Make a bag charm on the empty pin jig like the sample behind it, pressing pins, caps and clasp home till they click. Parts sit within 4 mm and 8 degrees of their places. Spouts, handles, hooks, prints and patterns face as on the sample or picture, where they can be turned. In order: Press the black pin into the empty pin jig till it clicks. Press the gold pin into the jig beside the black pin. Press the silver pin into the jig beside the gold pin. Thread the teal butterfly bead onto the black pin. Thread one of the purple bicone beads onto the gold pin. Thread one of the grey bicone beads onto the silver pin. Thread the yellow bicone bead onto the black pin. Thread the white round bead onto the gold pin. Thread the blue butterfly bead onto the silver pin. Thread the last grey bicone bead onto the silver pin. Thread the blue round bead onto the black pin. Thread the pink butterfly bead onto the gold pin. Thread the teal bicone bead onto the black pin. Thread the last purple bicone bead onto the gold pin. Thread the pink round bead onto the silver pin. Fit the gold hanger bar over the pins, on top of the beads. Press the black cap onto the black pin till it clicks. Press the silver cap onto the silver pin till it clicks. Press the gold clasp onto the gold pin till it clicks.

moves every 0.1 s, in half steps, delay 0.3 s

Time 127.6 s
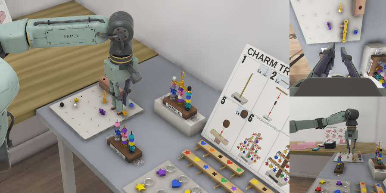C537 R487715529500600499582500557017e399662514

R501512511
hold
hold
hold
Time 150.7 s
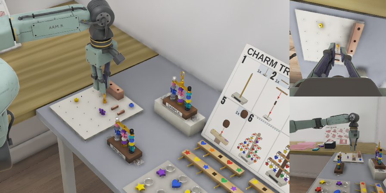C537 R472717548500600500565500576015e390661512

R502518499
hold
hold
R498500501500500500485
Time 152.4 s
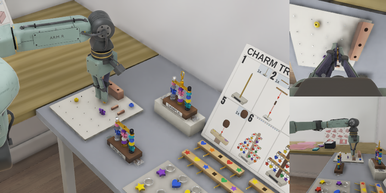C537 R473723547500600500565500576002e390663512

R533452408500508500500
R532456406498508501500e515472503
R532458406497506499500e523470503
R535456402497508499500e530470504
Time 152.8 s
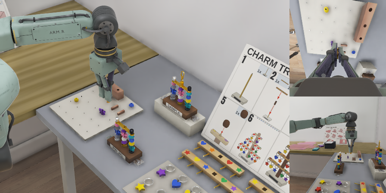C537 R478712531500600501569499573002e391657511

R533460408497508499500e534474504
R532468413498506501500
R526482421498506501500
R519502448497506499500
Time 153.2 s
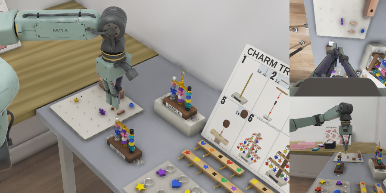C537 R485703511500600501573499569002e396650512

R510518476497504499500
R502516492
R501506497500502500500
hold
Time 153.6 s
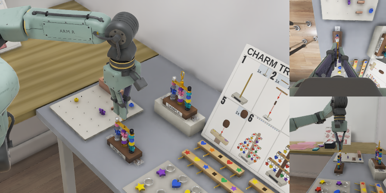C537 R490700497500600500575500566002e402649513

hold
R501502502
R501506502
R500512500
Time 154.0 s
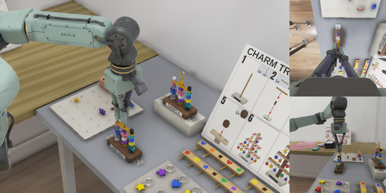C537 R490702496500600500576500565002e402650513

R500514500
R500516500
R500520500
R500522500
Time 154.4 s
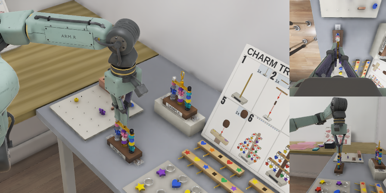C537 R490704496500600500576500565002e402651513

R500530500
hold
hold
hold
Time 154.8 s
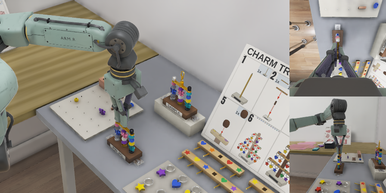C537 R490705496501600500576500565002e402652514

R500512500
R500502500e499490498
R500498500
hold
hold
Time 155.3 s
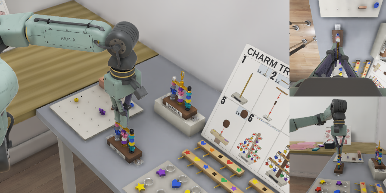C537 R490705496500600500576500565002e402651513

R500498500500500500510
R500498500500500500507
hold
hold
hold
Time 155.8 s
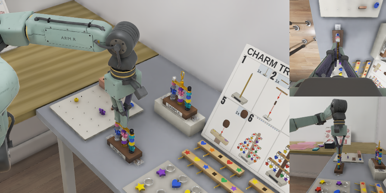C537 R490705496500600500576500565005e402651513

R500490500
R500474500
R499450503
R497430506500500500527
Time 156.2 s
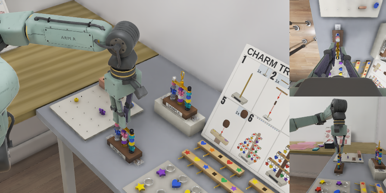C537 R490705496500600500576500565013e402650513

R488430520
R480442539
R473466554
R469492559e468502493
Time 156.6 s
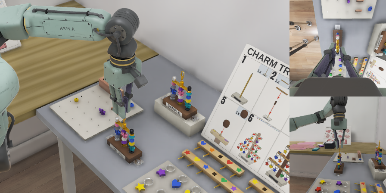C537 R490692497500600500576500565015e401645512

R473504550
R484504532
R493504516
hold
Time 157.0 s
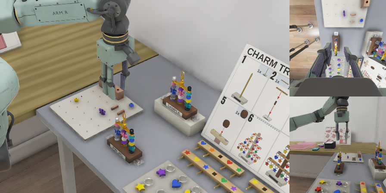C537 R484686509500600499576500565040e395645510

hold
hold
hold
hold
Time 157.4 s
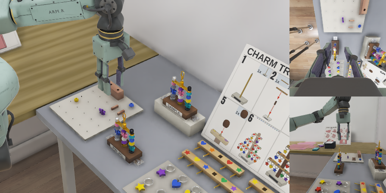C537 R482687512500600499576500565040e394646510

hold
hold
hold
hold
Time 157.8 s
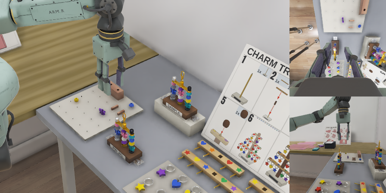C537 R482687512500600500576500565040e394646510

hold
hold
hold
hold
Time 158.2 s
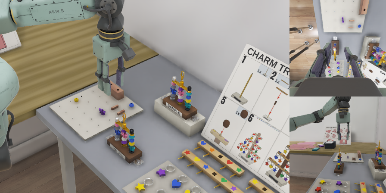C537 R482687512500600500576500565040e394646510

done
